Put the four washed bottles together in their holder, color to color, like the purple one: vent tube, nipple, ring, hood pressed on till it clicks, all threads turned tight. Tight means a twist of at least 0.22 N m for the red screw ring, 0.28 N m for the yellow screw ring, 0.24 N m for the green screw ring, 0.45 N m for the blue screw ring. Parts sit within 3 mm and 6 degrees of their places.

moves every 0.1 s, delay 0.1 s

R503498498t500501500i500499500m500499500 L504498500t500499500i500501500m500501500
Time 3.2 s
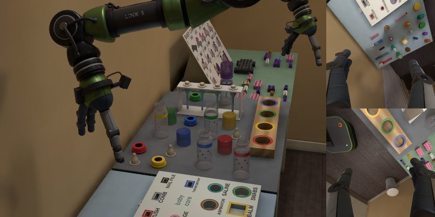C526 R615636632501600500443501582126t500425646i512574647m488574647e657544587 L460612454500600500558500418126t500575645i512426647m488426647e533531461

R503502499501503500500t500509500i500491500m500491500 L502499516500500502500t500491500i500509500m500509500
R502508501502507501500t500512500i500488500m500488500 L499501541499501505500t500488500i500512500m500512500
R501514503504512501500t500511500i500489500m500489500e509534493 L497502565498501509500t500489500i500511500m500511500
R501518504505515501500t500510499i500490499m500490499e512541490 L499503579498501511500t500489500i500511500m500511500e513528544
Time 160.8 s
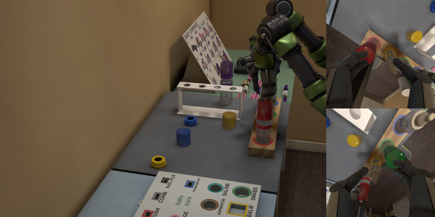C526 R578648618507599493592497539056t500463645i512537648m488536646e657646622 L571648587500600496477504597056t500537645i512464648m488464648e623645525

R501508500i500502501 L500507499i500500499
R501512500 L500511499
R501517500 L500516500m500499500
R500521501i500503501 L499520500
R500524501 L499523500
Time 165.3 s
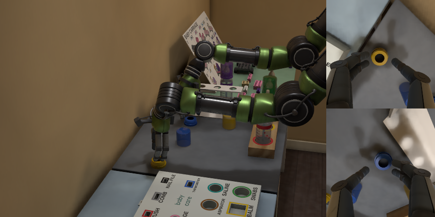C526 R513686626499600498580502561050t500465646i512533647m488533647e614631628 L484686559485599498477498597050t500534645i512467646m488467647e581630526

hold
hold
L501499501
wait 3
R502503502501500500500 L503505501500500499500
R503507505502500499500 L504512501499500499500
R503515505 L504517501
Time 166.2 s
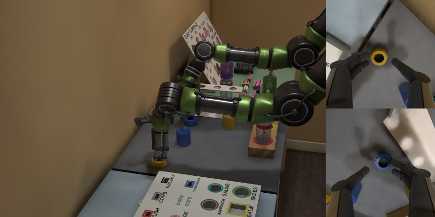C526 R513686626499600498580502561050t500465646i512533647m488533647e614631628 L484686560485599498477498597050t500534645i512467646m488467647e581630526

R503520504 L503518501
R502517502 L502513500
L501507500
R501502500
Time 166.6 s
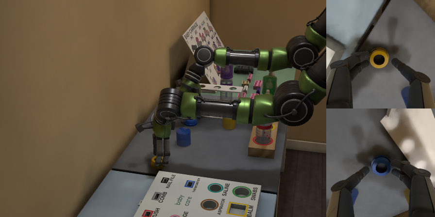C526 R514692628500600500580500561050t500465646i512533647m488533647e614631628 L484692560486599498477499597050t500534645i512467646m488467647e581630527

hold
hold
Rt500505500i500495500m500495500 L501499499t500495500i500504500m500505500
L501499498
Rt500505500i500495500m500495500 Li500504500m500505500
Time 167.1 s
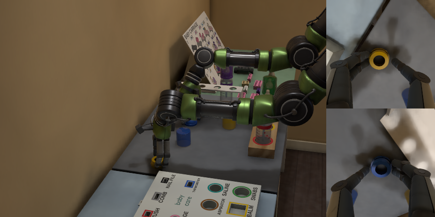C526 R514693628500600500580500561048t500466646i512532647m488532647e614631628 L484692560486599498477499597048t500533645i512468646m488468647e581630527

Rt500505500i500495500m500495500 Lt500495500i500504500m500505500
R501498500t500505500i500495500m500495500 Li500504500m500505500
Rt500501500i500495500m500495500 Lt500501500i500504500m500501500
Rt500504499i500497499m500498499 Lt500498499i500501500m500502499
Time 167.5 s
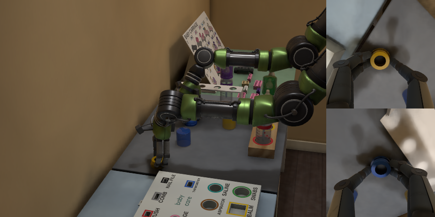C526 R514693628500600500580500561038t500471646i512527647m488527647e614631628 L484692559486599498477499597039t500528645i512472646m488472647e581630526

R501496500t500509497i500495498m500495498 L503497501t500493498i500503499m500505498
R501483501t500513496i500493498m500493498 L510488504t500488497i500505499m500508498
R502466501i500492498 L520477507t500488497i500507498m500509498
R506448500i500491498m500491498 L534467513
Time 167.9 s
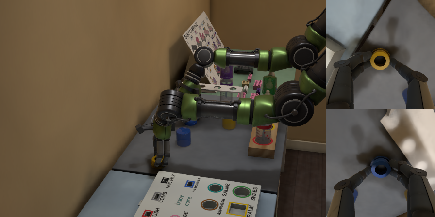C526 R514691628500600500580500561036t500473645i512527647m488526646e614631628 L485692560486599498477499597037t500527645i512473646m488473646e582630526

R512438499500501500500 L546463517t500490498i500508498
R525439499500502500500 L554461521
R538445500500503500500 L557462522
R552456504500504500500 L558463523
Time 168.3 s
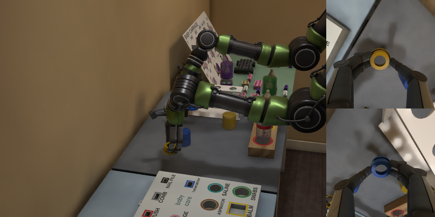C526 R517674628499600500580501560036t500473645i512527647m488526646e616632628 L497681565486599498477499597037t500527645i512473646m488473646e593636527

R561464508499505499500 L559464523
R565470513499506499500 L559465523
R566473516499506499500 L560466524
R567475518500506499500 L560469524
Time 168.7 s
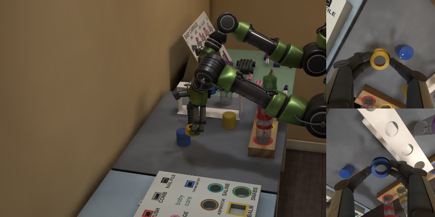C526 R534660630499600499583501556036t500473645i512527647m488526646e628639627 L516669573485599498477499597037t500527645i512473646m488473646e605641527

R567476519500506499500 L561471525
R567477520500506499500 L562474525501500500500
R567477520499506500500 L563475525
R567479520499505500500 L563475525
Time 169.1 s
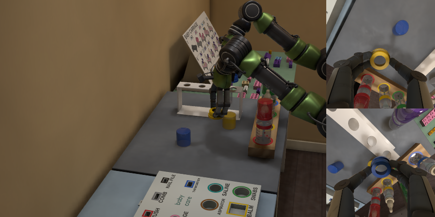C526 R556652636499600499587501550036t500473645i512527647m488526646e642643627 L536659581485599498477499597037t500527645i512473646m488473646e614644527

R568480520499506500500 L562474524
R568481520500506499500 L562474524
R566483519500506499500 L562473524
R555493516500505499500 L562473525
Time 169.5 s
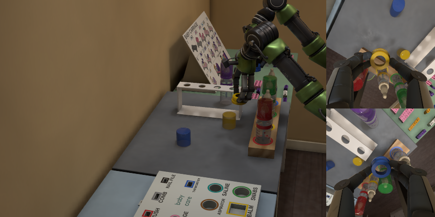C526 R577645643498600498590503544036t500473645i512527647m488526646e655646626 L556651590485599498477498597037t500527645i512473646m488473646e621645526

R541504512 L560475524
R524510507 L550486520
R512510503 L537498514
L522506508
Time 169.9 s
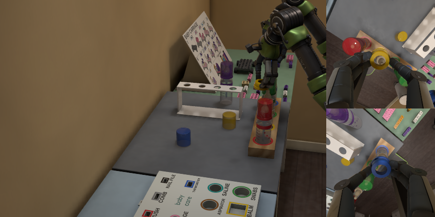C526 R593645648498600498592503540036t500473645i512527647m488526646e665646622 L575643598485599498477498597037t500527645i512473646m488473646e624645529

R501503499 L510507503
R500501499 L504505500501500500500
L501503499
hold
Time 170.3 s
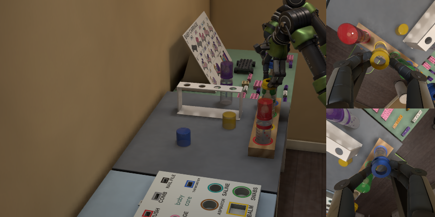C526 R593646649499600498592502540036t500473645i512527647m488526646e666646621 L580645600485599498477498597037t500527645i512473646m488473646e626645527

hold
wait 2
L501500499
L501500498
hold
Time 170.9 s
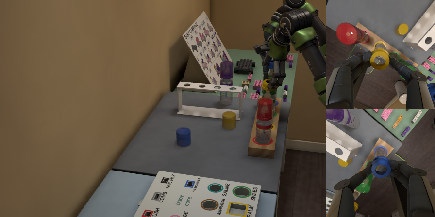C526 R593647649499600498592502540036t500473645i512527647m488526646e666646621 L580645600485599499477498597037t500527645i512473646m488473646e627645527

hold
hold
R500511496502500498500 L499513502498500500500
R498521493503500497500 L497525504497500500500
R498526493t500510498 L497529504
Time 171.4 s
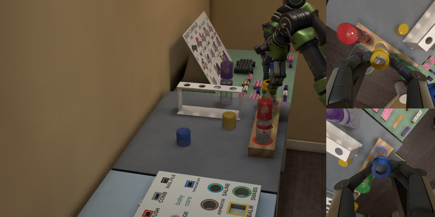C526 R593647649499600499592502540036t500473645i512527647m488526646e666646621 L580646600485599499477498597037t500527645i512473646m488473646e627645526

R499521495 L499523502
R500512498 L500513500
hold
R501502499
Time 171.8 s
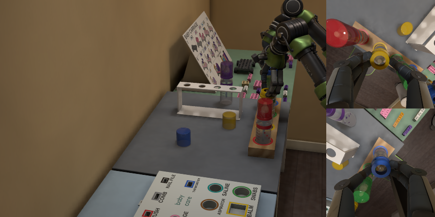C526 R593654647501600501592498540036t500473645i512526647m488526646e671646618 L579654601485599496477500597037t500527645i512473646m488473646e628646524

hold
hold
hold
hold
R500501501 L501502500
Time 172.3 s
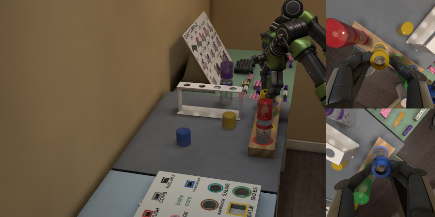C526 R593655647501600501592498540036t500473645i512526647m488526646e671646618 L579655601485599496477500597037t500527645i512473646m488473646e629646523

R500504502501500500500 L502504500500500501500
R500507502 L502506500
R501510501 L501506500
R501511500 L500505499
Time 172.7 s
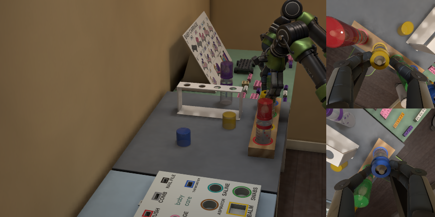C526 R592657648501600501592498540036t500473645i512526647m488526646e672646618 L579656601484599496477500597037t500527645i512473646m488473646e629646523

R501511499 L500503499
R500508499 L500503499
L500505499
L500509500
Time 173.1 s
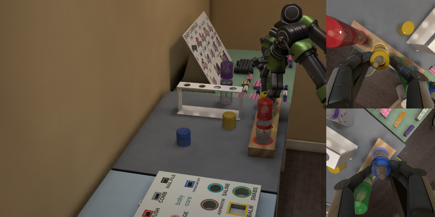C526 R593660648502600502592498540036t500473645i512526647m488526646e673646617 L579657601484599496477500597036t500527645i512473646m488473646e629646522

L500512500
hold
L500511499
hold
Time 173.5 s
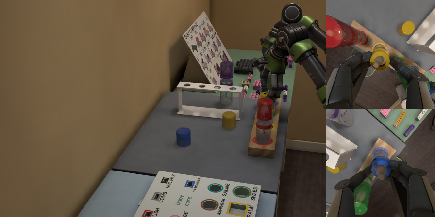C526 R593660647501600502592498540036t500473645i512526647m488526646e674646617 L579657601484599496477500597037t500527645i512473646m488472645e629646522

L500510499500500500500
hold
hold
hold
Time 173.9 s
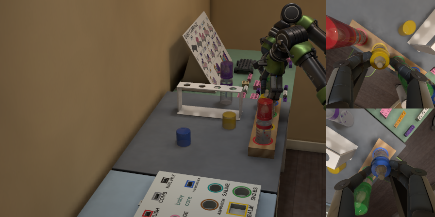C526 R592660648501600502592498540036t500473645i512526647m488526646e674646617 L579660601484599496477501597036t500526645i512473646m488473646e630646521

R501502499499516501500 L501504498500519497500
R501503500498531502500 L500505497501539495500
R501503500498544502500 L500505497500555495500
R501502500498546501500 L501505497500561497500
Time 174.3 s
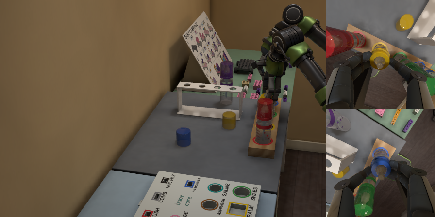C526 R592660648501600500598499522036t500473645i512526646m488526646e675645616 L579660601487599499500501600036t500526645i512473646m488473646e630646521

R500497500499534500500 L501503498500562499500
R500493500500517500500 L500502498500560500500
R500493500501490501500 L500498499500544500500
R501495499501467501500 L500493499500521500500
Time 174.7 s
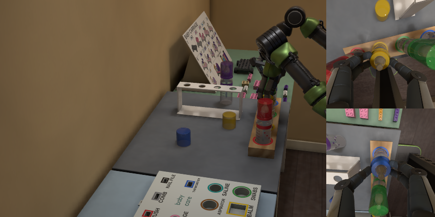C526 R592660648500600499599500487036t500473645i512526647m488526646e679645615 L580660601490599507563501578036t500526645i512473646m488473646e625645525

R501497499501451501500 L501493499500488500500
R501498499501444501500 L501494499500460499500
R501498499501442502500 L502497500500441499500
R501499499501445502500 L501498501501433499500
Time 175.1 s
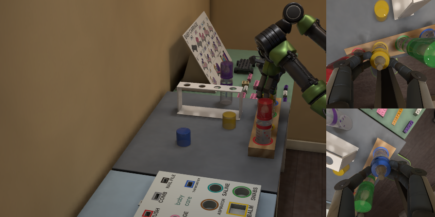C526 R593659648500600500592500538036t500473645i512526647m488526646e675646616 L579659601490599505551501586036t500526645i512473646m488473646e624645526

R501504499500460501500 L500498501502430499500
R500509499500481500500 L499500501502434500500
R500509499499510500500 L500503501502452500500
R500505499499534499500 L501508500501477501500
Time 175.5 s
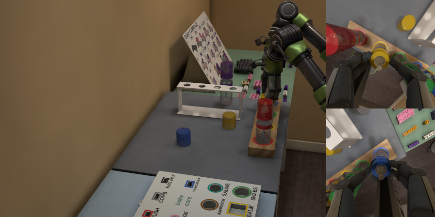C526 R592660648499600500569501572036t500473645i512526646m488526646e669646619 L579659601490599498478500598036t500526645i512473646m488473646e629646522

R501503500499550499500 L502508499500512501500
R501503500499557499500 L501506498499541501500
R501503500499558499500 L501504498499560501500
R500502500499556500500 L500503498499568501500
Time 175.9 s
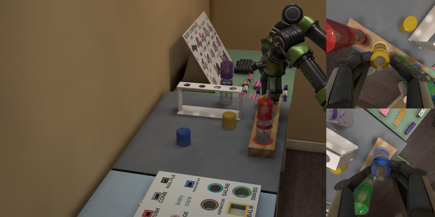C526 R593661648500600499596500529036t500473645i512526646m488526646e674645616 L579660601489599499490500599036t500527645i512473646m488473646e630646521

R500498500500541500500 L501503498500571501500
R500493500500521501500 L500502499500568501500
R500493500501491501500 L500498499500550500500
R500494500501467501500 L500493499500525500500
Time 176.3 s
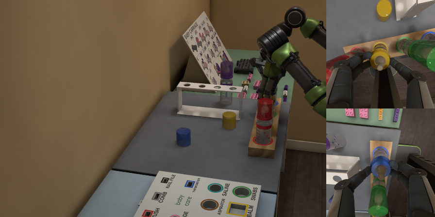C526 R593660648500600499599500488036t500473645i512526646m488526646e679645615 L580660601489599506561502579036t500527645i512473646m488473646e626645525

R500497499501451501500 L501493499500490499500
R501498499501445501500 L501494500501461499500t500491498i500507499m500510498
R502498499501443502500 L502497500501441499500
R502499499501446502500 L501498501501433499500
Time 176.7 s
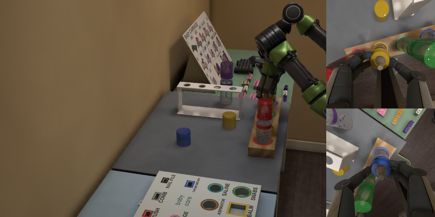C526 R592659648500600500592500538036t500473645i512526646m488526646e675646616 L579659601489599505551501586037t500527645i512473646m488473646e624645526

R501504500500461501500 L500499501502431499500
R500509500500481500500 L499500501502434499500
R500509500499510500500 L500504501502452500500
R500505499499533499500 L501508500501477501500
